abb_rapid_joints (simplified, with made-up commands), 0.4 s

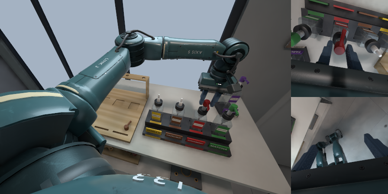R joints 141 75 -111 115 -66 110 -118, 339 -351 1151, 0 0 -100, -34 -94 0, 110. L joints 99 20 -95 79 -81 90 -99, 520 74 1018, 0 0 -100, -39 92 0, 32. Torso joints 401. Base. Head 39 40. Camera 95 54 1338, 59 48 -65, 64 -77 0
T_ROB_R: MoveAbsJ [140.7,74.8,-111.0,114.6,-66.1,110.1,-118.4], v10, fine, tool0;
T_ROB_R: g_MoveTo 110.0;
T_ROB_L: MoveAbsJ [99.1,20.2,-94.7,78.6,-81.4,90.2,-99.1], v10, fine, tool0;
T_ROB_L: g_MoveTo 31.6;
Set_torso [401.0];
Set_base [0.0,0.0,0.0];
Set_head [39.4,40.5];

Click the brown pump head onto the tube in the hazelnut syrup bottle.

T_ROB_R: MoveAbsJ [140.7,74.8,-111.0,114.7,-66.1,110.2,-118.4], v10, fine, tool0;
T_ROB_L: MoveAbsJ [100.1,20.1,-94.1,78.2,-80.6,91.4,-99.3], v10, fine, tool0;
T_ROB_L: g_MoveTo 35.9;
